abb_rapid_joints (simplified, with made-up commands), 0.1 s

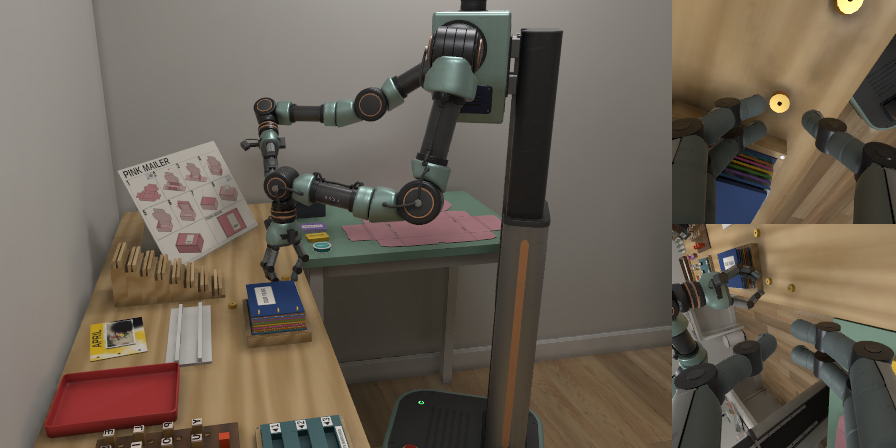R joints 51 -8 39 45 -103 79, 577 14 215, -31 71 -63, 25 -58 -78, 10, tips 0 -14 146, 12 13 146, -12 13 146. L joints 4 14 95 14 -99 49, 439 314 49, 0 0 -100, -68 -74 0, 27, tips 0 23 145, 12 -22 146, -12 -21 147. Torso joints 824. Base. Camera -32 1619 668, 24 -91 -33, -97 -25 -1
T_ROB_R: MoveAbsJ [50.6,-8.3,38.9,44.6,-103.2,78.9], v10, fine, tool0;
T_ROB_R: g_MoveTo 10.4;
T_ROB_R: Set_thumb [0.0,-14.4,145.7];
T_ROB_R: Set_index [11.5,13.3,146.2];
T_ROB_R: Set_middle [-11.5,12.9,146.2];
T_ROB_L: MoveAbsJ [3.8,13.8,95.4,14.0,-98.9,48.8], v10, fine, tool0;
T_ROB_L: g_MoveTo 27.5;
T_ROB_L: Set_thumb [0.0,22.9,145.3];
T_ROB_L: Set_index [11.5,-21.9,146.3];
T_ROB_L: Set_middle [-11.5,-21.5,146.5];
Set_torso [823.7];
Set_base [0.0,0.0,0.0];

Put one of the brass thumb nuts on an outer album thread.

T_ROB_R: MoveAbsJ [50.6,-8.3,38.8,44.6,-103.2,78.9], v10, fine, tool0;
T_ROB_R: g_MoveTo 10.0;
T_ROB_R: Set_thumb [0.0,-14.4,145.8];
T_ROB_R: Set_index [11.5,13.0,146.1];
T_ROB_R: Set_middle [-11.5,12.7,146.2];
T_ROB_L: MoveAbsJ [3.9,13.2,91.8,13.3,-95.6,47.9], v150, fine, tool0;
T_ROB_L: g_MoveTo 28.1;
T_ROB_L: Set_thumb [0.0,23.7,145.4];
T_ROB_L: Set_index [11.5,-22.0,146.2];
T_ROB_L: Set_middle [-11.5,-21.6,146.2];
Set_base [0.0,-0.2,0.0];
